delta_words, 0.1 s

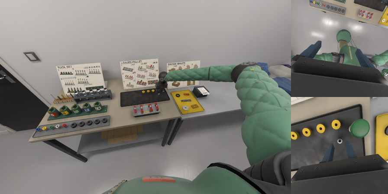R 148 682 759, -4 98 19, 98 0 18, 36. L -320 -131 225, 0 100 0, 98 0 17, 110. Base. Head -10 45. Camera 739, 0 71 70, 100 0 0

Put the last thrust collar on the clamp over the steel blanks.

R down 1 away 2 tipaway 1 L right 0 B500500500
